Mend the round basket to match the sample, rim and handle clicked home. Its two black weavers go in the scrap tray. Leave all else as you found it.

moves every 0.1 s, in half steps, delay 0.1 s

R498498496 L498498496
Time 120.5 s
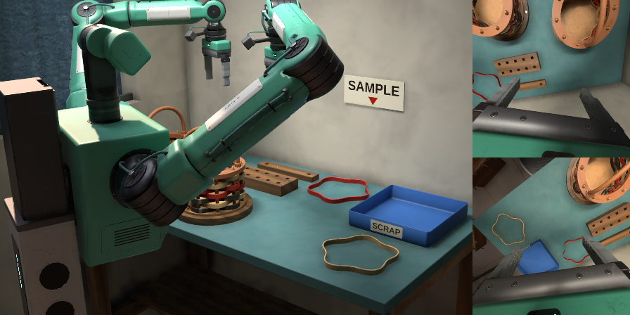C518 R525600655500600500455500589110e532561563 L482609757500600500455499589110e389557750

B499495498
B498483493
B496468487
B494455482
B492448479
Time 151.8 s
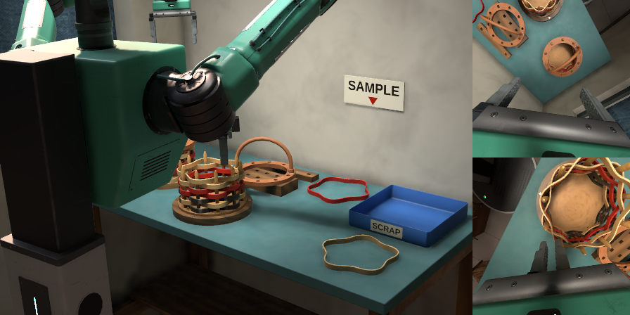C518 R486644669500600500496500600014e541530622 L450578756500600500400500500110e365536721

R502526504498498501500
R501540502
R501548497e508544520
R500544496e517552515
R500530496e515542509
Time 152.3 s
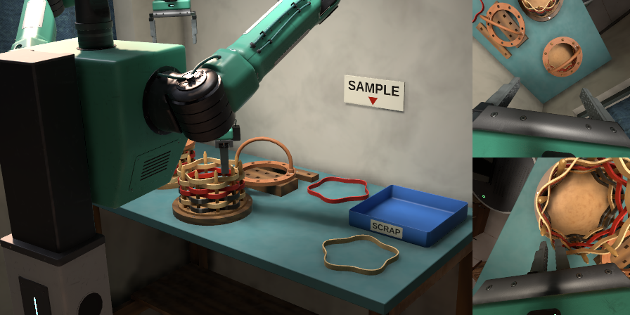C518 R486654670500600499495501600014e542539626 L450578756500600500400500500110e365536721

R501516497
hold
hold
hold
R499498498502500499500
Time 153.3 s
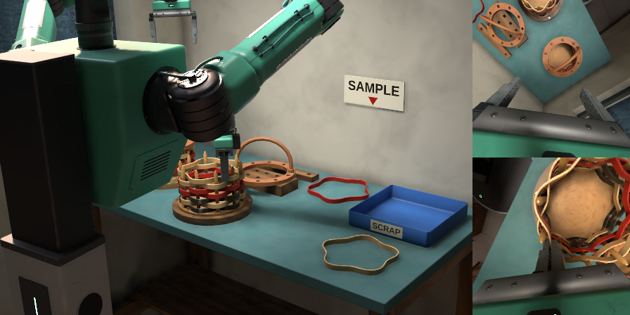C518 R486656670500600500495500600003e543541627 L450578755500600500400500500110e365536721

R501472497
R501446497
R500428496502502499500
R504424490500506500500
R523440467500512500500e522462450
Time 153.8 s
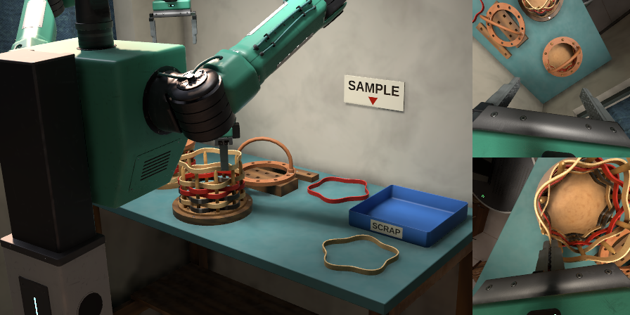C518 R486645669501600500496500600003e544533621 L450578755500600500400500500110e365536721

R544464440500518500500e537464433
R557488424501518502500e547484426
R563504417500518500500e572524418
R562512416498518501500e586558410
R562516416498516501500e584568400
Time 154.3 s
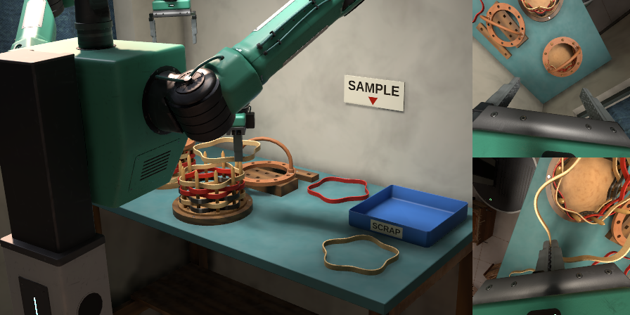C518 R497639655500600501510499599003e555531604 L450578755500600500400500500110e365536721

R559524419500516500500e578584396
R555536423499518498500e565590401
R548558434499520498500e552596416
R539576447499520498500e540600434
R529588460500518500500e524594458
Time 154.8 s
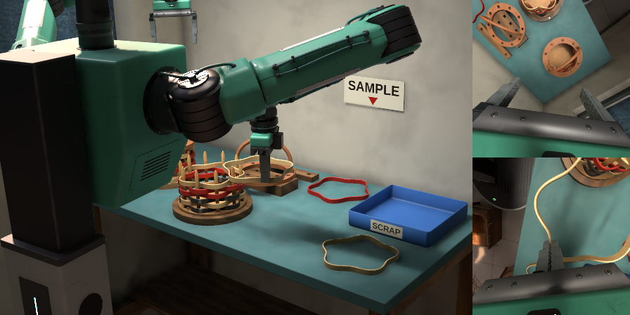C518 R513648635500600500527500596003e575553577 L450578755500600500400500500110e365536721

R521594472500516500500e517592469
R515596479500516500500e509590481
R511592480502516499500e505572491
R507576486502512499500e501552502 Le507502501
R501558493500508500500
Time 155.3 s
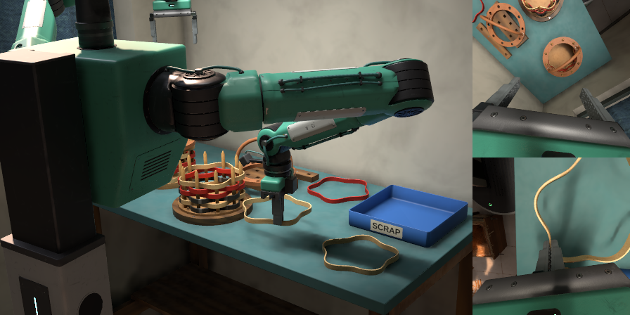C518 R519675627500600500543500590003e579579569 L451578755500600500400500500110e365536721

R499542498500506500500
R499528498e498528501
R499514498
hold
hold
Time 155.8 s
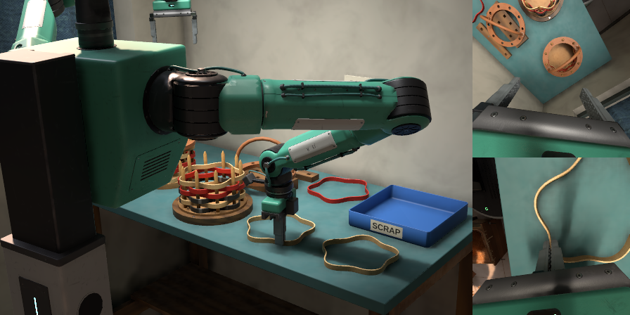C518 R520684626500600500546500589003e579584570 L451578755500600500400500500110e365536721

hold
R499500498500500500512
hold
hold
hold
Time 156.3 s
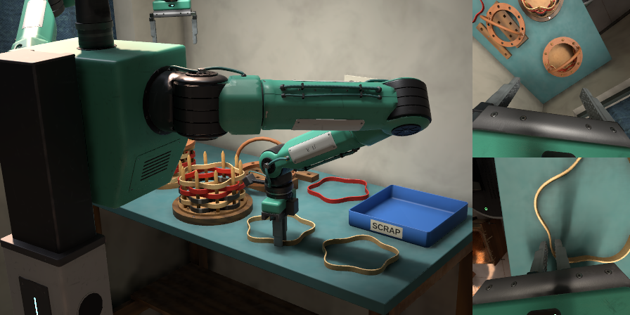C518 R520684626500600500546500589015e578585570 L451578755500600500400500500110e365536721

R497492499
R498468501500498500500
R496440502
R479422513500496500500
R460416530500494500500
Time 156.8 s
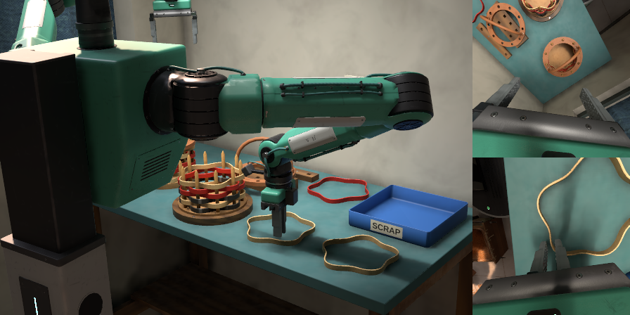C518 R519676627500600500545500589015e579581568 L451578755500600500400500500110e365536721

R439426547500492500500e486464580
R426438557500492500500e477466605
R422444563500492500500
R421444561500494500500
R421444561500494500500
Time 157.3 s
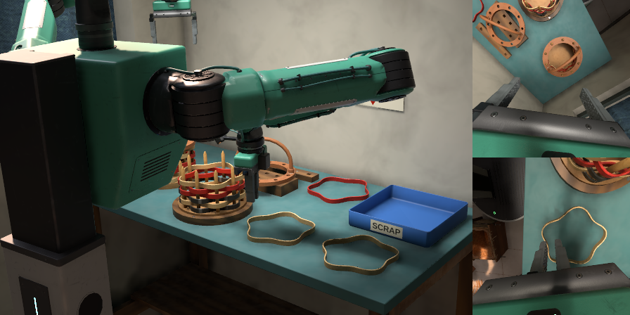C518 R501658641500600500538500592015e575572588 L450578756500600500400500500110e365537721

R421446559500492500500
R421448559500492500500e448472593
R421450561500492500500e442472589
R420458564503492501500e441480581
R418466564503492501500e434490580
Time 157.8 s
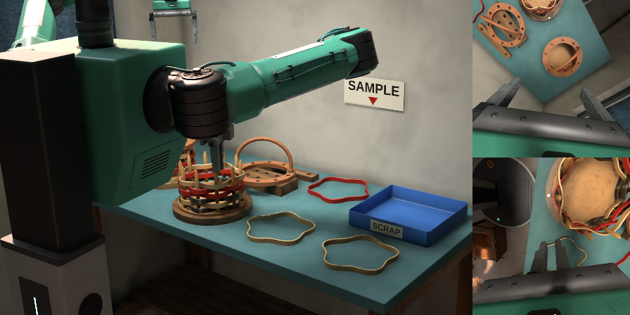C518 R480644658501600500532500595015e561565615 L450578755500600500400500500110e365536721

R418480564500492500500e427500580
R422500558500492500500e429512573
R450536536503494501500e453530548
R480568515503496501500e478542524
R500576500
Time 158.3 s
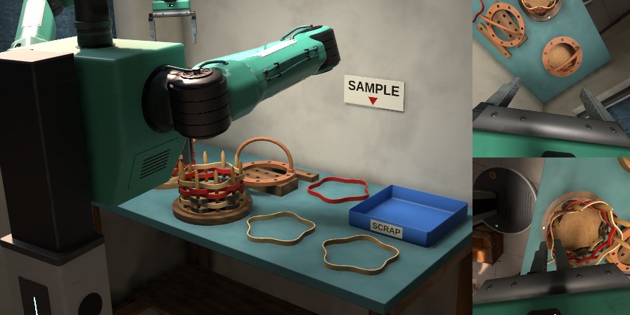C518 R461648672501600500525500597015e543568635 L450578756500600500400500500110e365536721

R502568495
R500550496
R501534497
R501516497
hold
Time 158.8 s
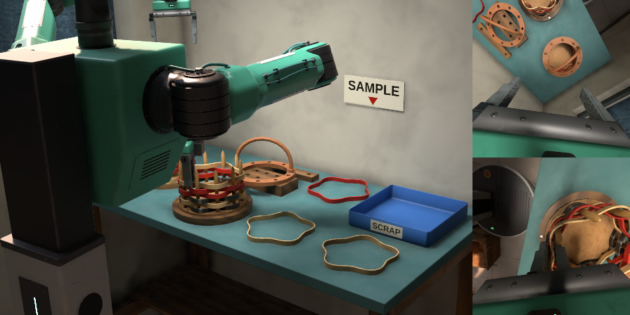C518 R461660672500600500525500597015e542576636 L450578756500600500400500500110e365536721

hold
hold
hold
R503496497500498500486
hold
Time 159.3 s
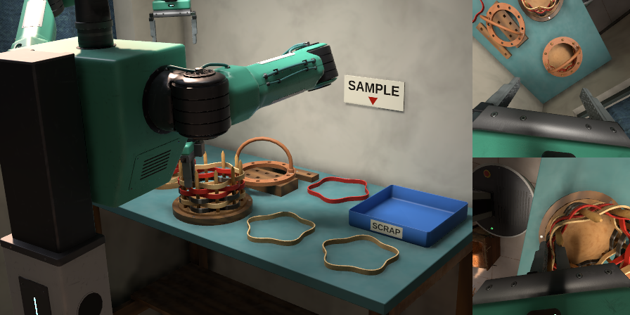C518 R461660672500600500525500597013e542576636 L450578755500600500400500500110e365536721

hold
hold
R501494497
R501470497
R499442498
R499424498
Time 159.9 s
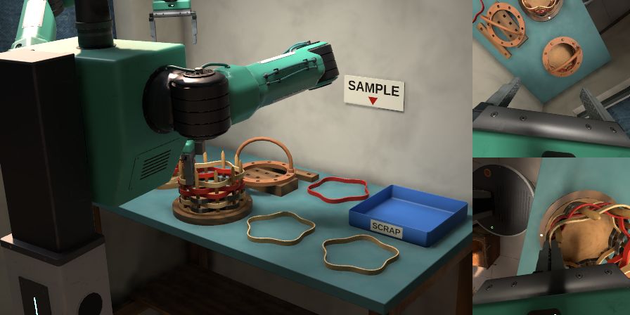C518 R462658672500600500524500597002e543574635 L450578756500600500400500500110e365536721

R502420495498498501500
R520426481498490501500
R546440464500480500500
R566468446500476500500
R581494434500478500500e567492422
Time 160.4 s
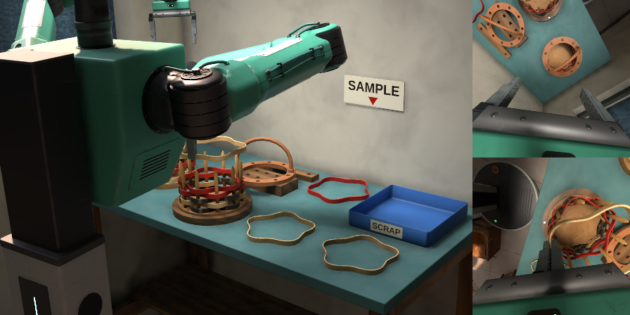C518 R466639668500600500517500599002e549563629 L450578756500600500400500500110e365536721

R586508430500480500500e568498413
R586510430497480499500
R584508430497480499500
R586508430500480500500
R586512430500478500500
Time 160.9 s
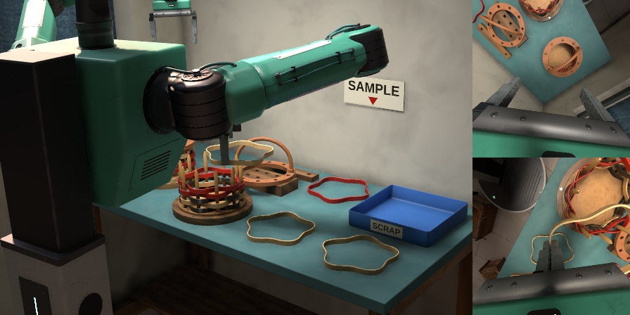C518 R489639651500600500497500600002e567563605 L450578755500600500400500500110e365536721

R584520430500478500500e539510386
R575538436499478498500
R568554444499478498500
R556574453499478498500
R545588462500478500500
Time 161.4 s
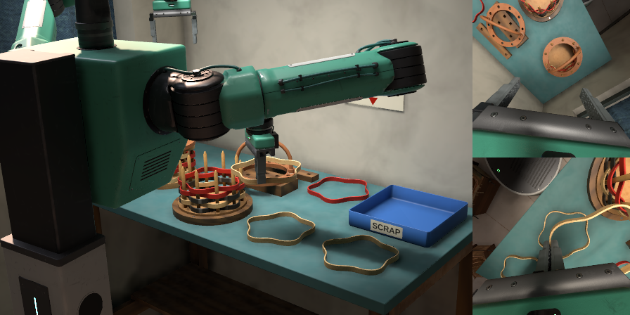C518 R511648634500600500476500597002e578568575 L450578755500600500400500500110e365536721

R537594469500478500500e505544465
R530594474500480500500e502538480 Le505504502
R516582482500484500500
R507566491502488499500
R500548496502492499500
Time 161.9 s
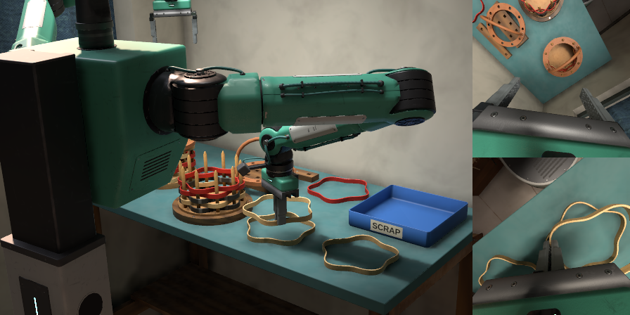C518 R520674626500600499457500590002e579581566 L451578755500600500400500500110e365536721

R499530498
R499514498500500500500
hold
hold
hold
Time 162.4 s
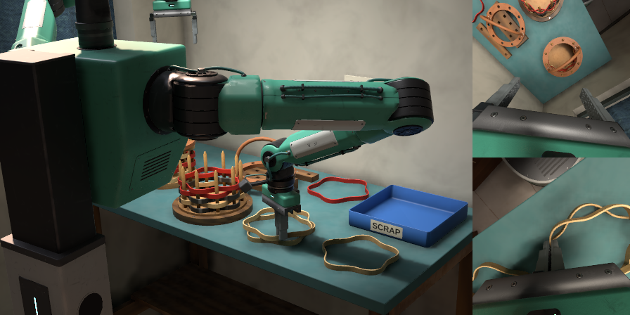C518 R521680626500600500456500590002e579584567 L451578755500600500400500500110e365536721

hold
R498498501
R496498502
R498498501
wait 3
R497498499500500500512
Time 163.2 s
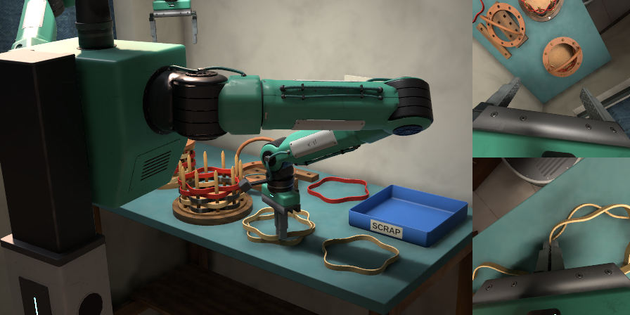C518 R521680627500600500456500590002e579584567 L451578755500600500400500500110e365536721

hold
hold
hold
R499482498
R500454500
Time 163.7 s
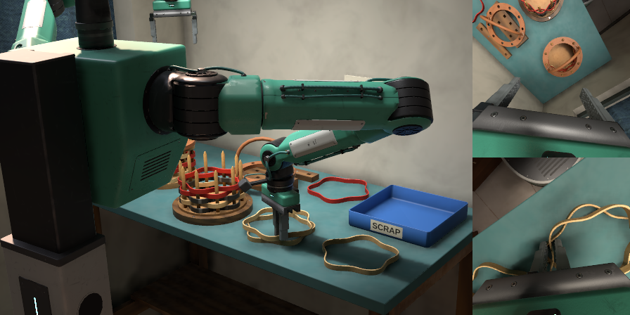C518 R520680627500600500455500590014e579584567 L451578755500600500400500500110e365536721

R491430510500506500500e502462504
R477418527500514500500
R459422547500518500500
R447434565500518500500
R440444575499516498500
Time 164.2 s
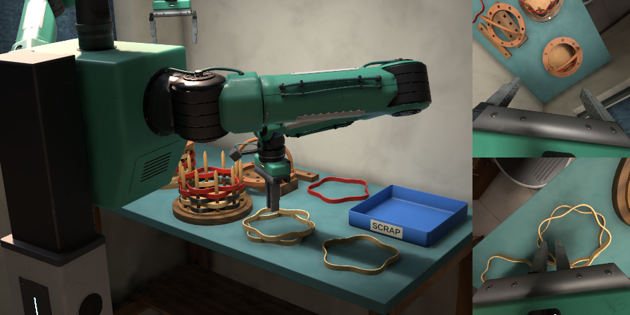C518 R514661634500600500465500594014e579575572 L451578755500600500400500500110e365537721

R438448576500516500500e473474602
R438446576500518500500e464472602
R438446574500518500500e463472593
R438448574502518499500
R439446577502516499500
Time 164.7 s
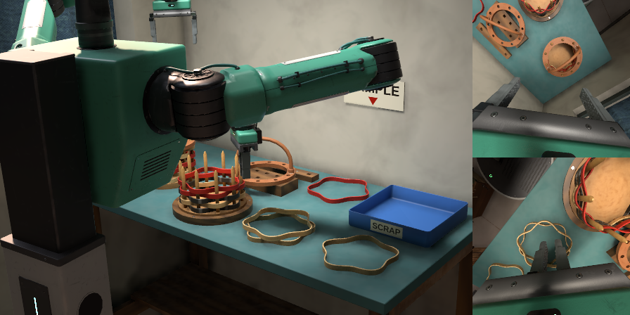C518 R496645657501600499482501598014e568567603 L450578755500600500400500500110e365536721

R444468569501518502500
R454506556501520502500
R471542534502516499500
R488564514
R499570498e494540511
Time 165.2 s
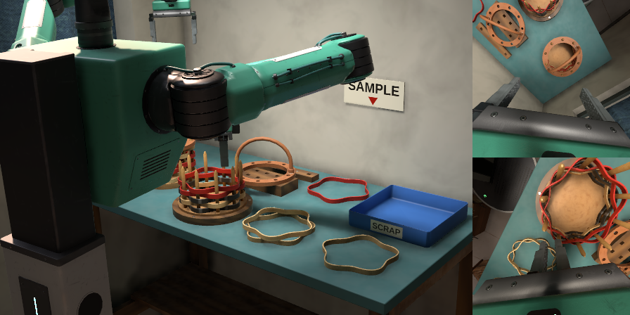C518 R485650670501600499496501600014e559571618 L450578756500600500400500500110e365536721

R502568495e496536506 Le507504501
R500556496
R499540498
R499524498
hold
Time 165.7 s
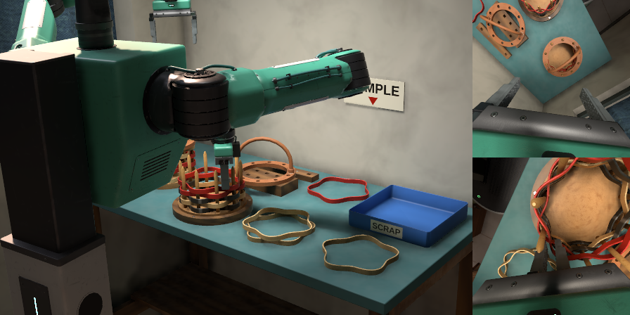C518 R485663670500600500496500600014e558578620 L450578756500600500400500500110e365537721

hold
R501498497
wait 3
R502500495
hold
hold
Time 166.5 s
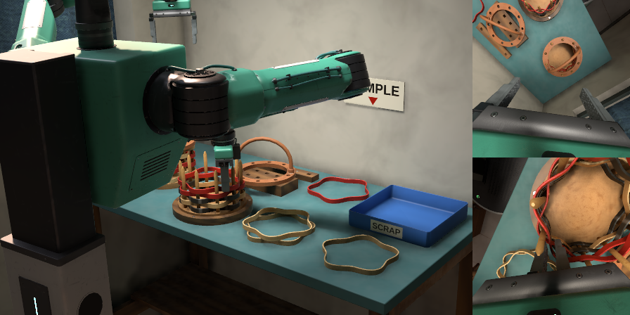C518 R486663670501600500496500600014e558578620 L450578756500600500400500500110e365537721

hold
hold
R499498498500500500486
hold
hold
hold
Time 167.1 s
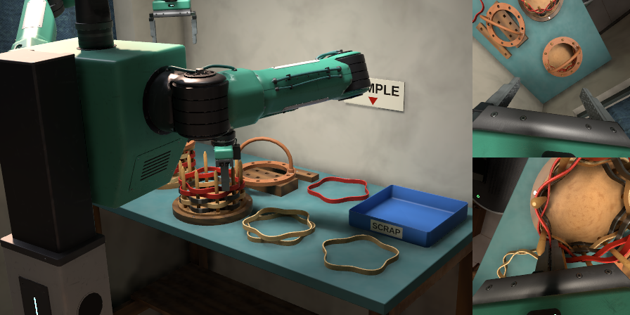C518 R486664670500600500496500600003e558578620 L450578755500600500400500500110e365537721

R501494497
R501470497
R501444497
R501426497
R501420497501502502500
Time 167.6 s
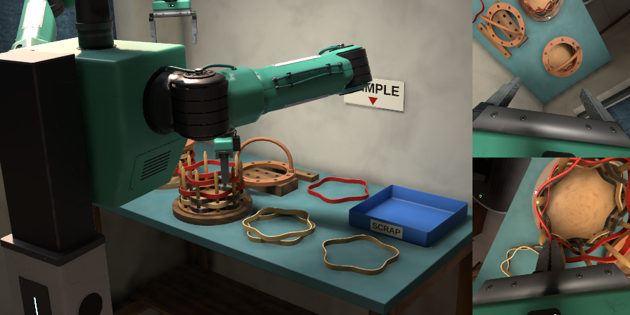C518 R486656670501600500496500600003e559575619 L450578756500600500400500500110e365537721

R504416494501506502500
R513420484500510500500e512452476
R532448456500516500500e528464452
R551480431500520500500
R564500415498520501500
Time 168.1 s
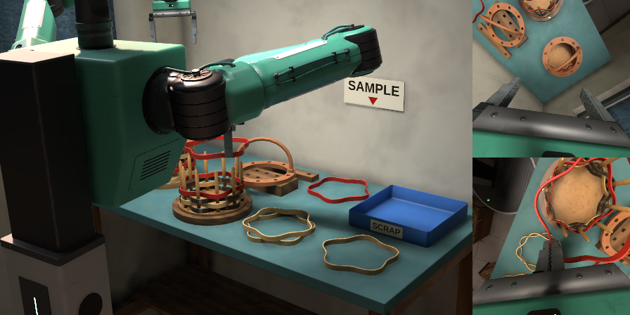C518 R491638664500600500505500600003e563563612 L450578756500600500400500500110e365537721

R565508412498518501500
R566512414500520500500
R562516416500520500500e535510392
R559530419499520498500e529516397
R554546426499520498500e523530404
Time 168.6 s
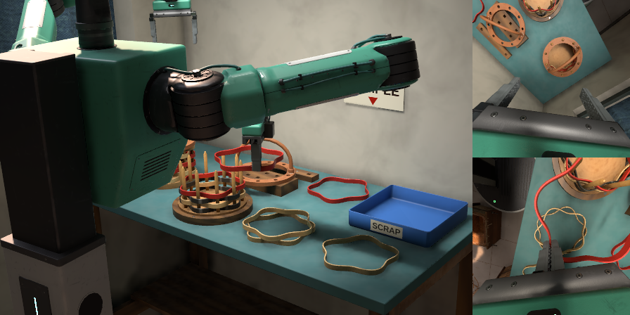C518 R508641641500600500524500597003e576565583 L451578755500600500400500500110e365537721

R544568440500520500500e514538425
R535584453500520500500
R526592463499520498500
R519592473499518498500
R510580483500514500500
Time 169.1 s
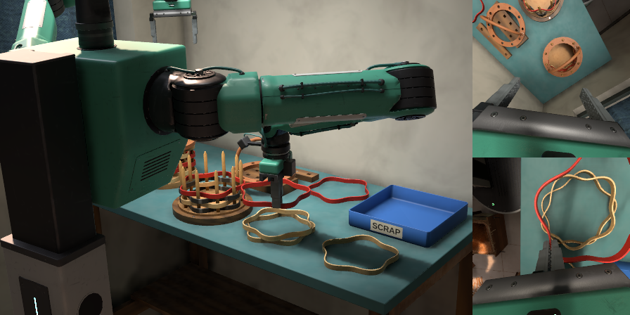C518 R519663628500600500541500591003e579576565 L451578755500600500400500500110e365537721

R502562490500510500500
R500544496e499520509
R499530498e498512512
R498514501e500506506
Re500502504
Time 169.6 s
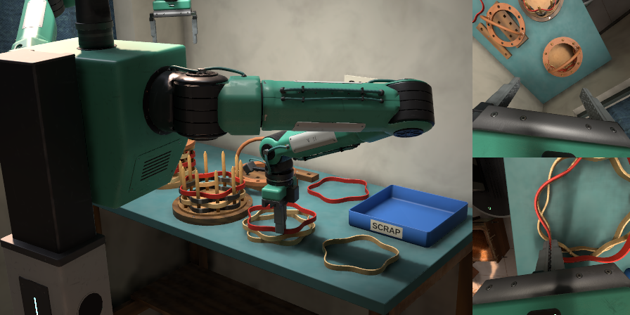C518 R520677626500600499547501588003e579584565 L451578755500600500400500500110e365537721

hold
hold
hold
R499498498
R499498498500502500512
hold
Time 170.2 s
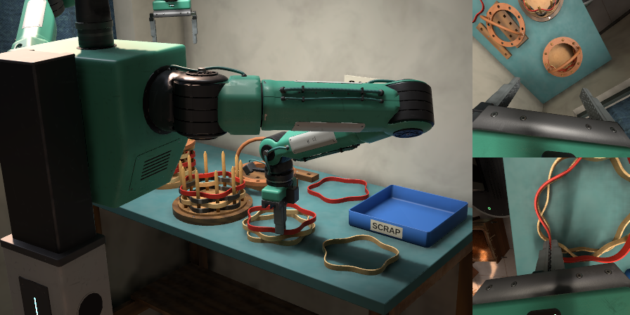C518 R520677626500600499547500588005e579584565 L451578755500600500400500500110e365536721

hold
hold
R499484498
R499456498
R488432507502496499500
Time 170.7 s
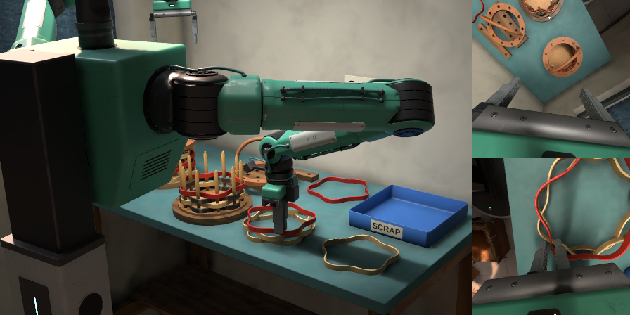C518 R520674626500600499548501588015e579584565 L451578755500600500400500500110e365536721

R469422524502494499500e499460535
R450428540500492500500
R432442554498492501500
R421454561498492501500
R420458562500492500500
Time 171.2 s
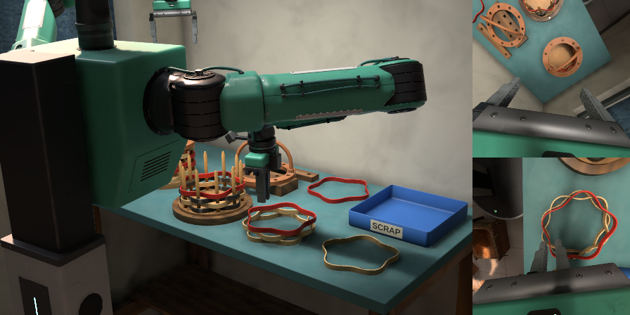C518 R508657636500600500542500591015e578575576 L451578755500600500400500500110e365537721

R421460561502492499500e465482608
R421458559500492500500e456474607
R420458562500492500500
R420462562501492502500
R420464562501492502500
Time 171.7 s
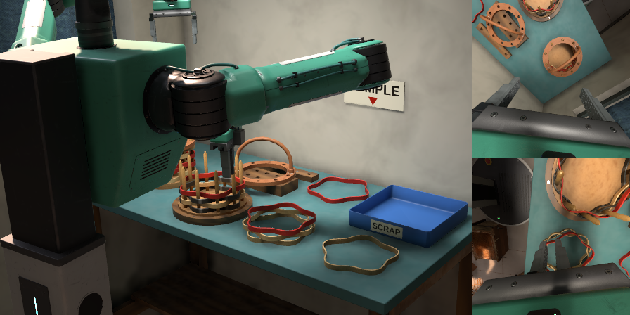C518 R486646653500600499535501594015e567570606 L450578755500600500400500500110e365536721

R420468562500492500500
R420476562502492499500
R420488562503490501500e429496575
R436514548501492502500
R465550525501494502500
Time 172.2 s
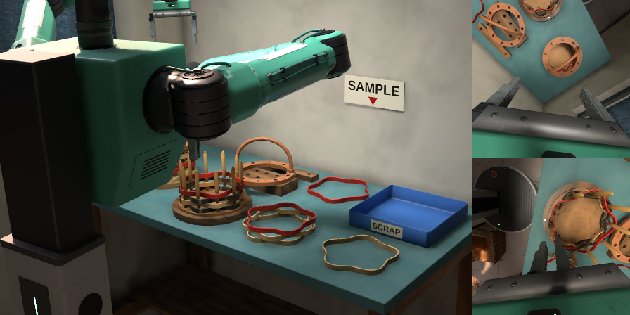C518 R464640670500600499527501596015e549568629 L450578756500600500400500500110e365536721

R490574506502496499500
R501578497
R502574495
R500568496501500502500
R499554498
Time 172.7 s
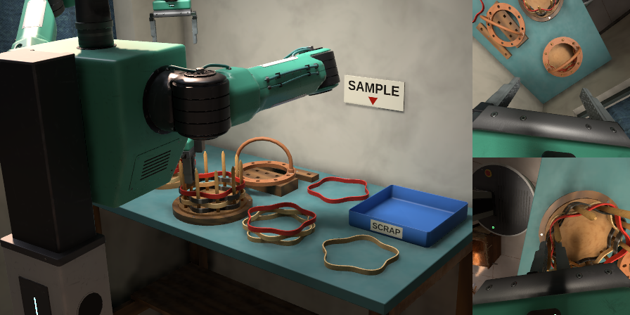C518 R462659672500600500525500597015e543578635 L451578755500600500400500500110e365536721

R500538496
R501522497
hold
R501500497
hold
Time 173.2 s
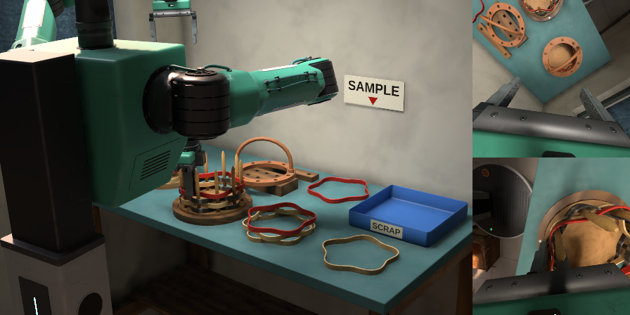C518 R462667672500600500525500597015e542584635 L450578755500600500400500500110e365536721

hold
R500498496
R502498495501498497486
hold
R501498497500500500500
hold
R501494497
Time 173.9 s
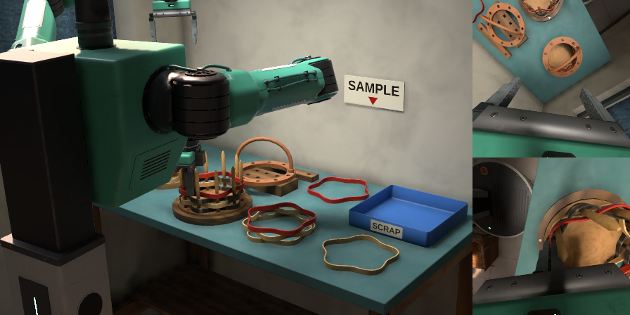C518 R462667672501600500524500597002e542584635 L450578756500600500400500500110e365536721

R498472496
R499446498
R499428498
R499422498
R501420497e503448497
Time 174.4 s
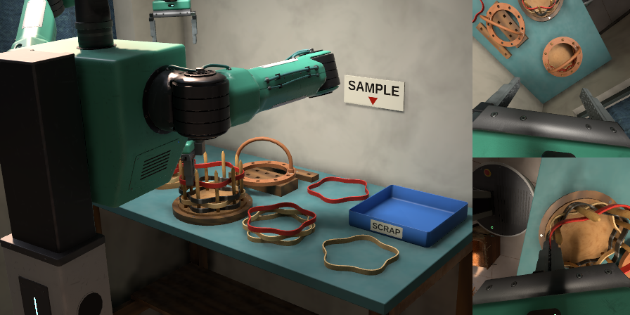C518 R462655672501600500525500597002e544576634 L450578755500600500400500500110e365536721

R504422494500504500500
R522432480500512500500
R545448462500520500500
R564474445500524500500
R575500436500522500500
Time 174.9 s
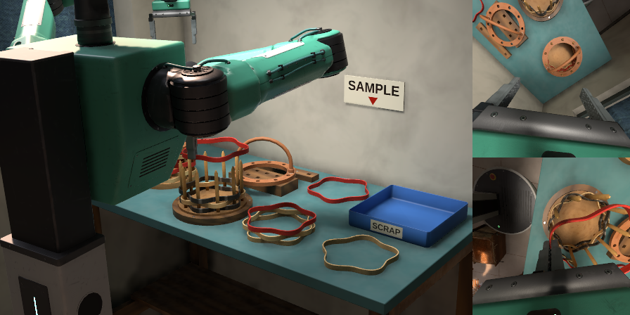C518 R466639668501600500532500595002e549566629 L450578756500600500400500500110e365536721

R580512432500522500500
R580516432500522500500
R577524435500522500500
R574536439499522498500e551518409
R563556448499522498500e538524426
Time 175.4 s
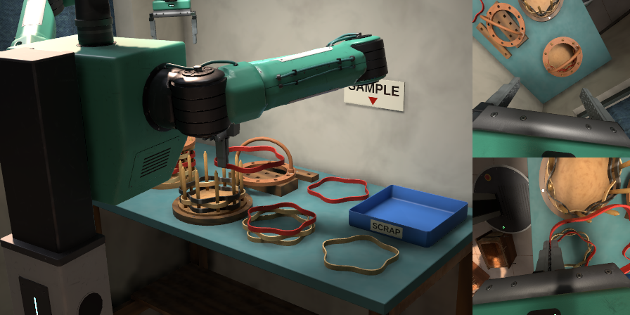C518 R488642651500600501552499586002e567568606 L450578755500600500400500500110e365536721

R548574458500522500500
R535584470500520500500
R525590477499520498500
R514576486499516498500
R506560493500512500500
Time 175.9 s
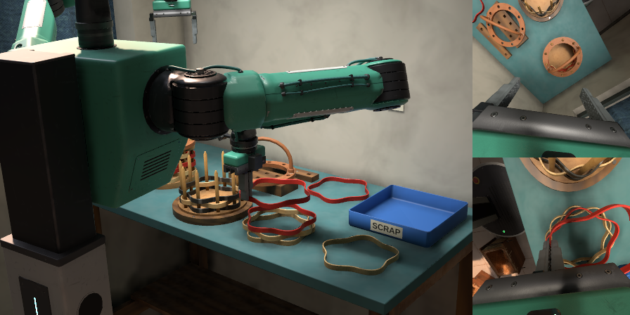C518 R500662642500600500568500574002e573580592 L451578755500600500400500500110e365536721

R501542497
R499528498e498512505
R499514498
hold
R499498498
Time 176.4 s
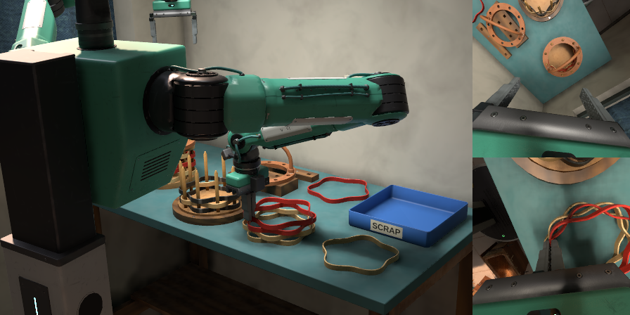C518 R501673641500600500571500570002e573586592 L450578755500600500400500500110e365537721

hold
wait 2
R499498498500500500512 L502512469
L504524438
L504534416e484500498
L505540403
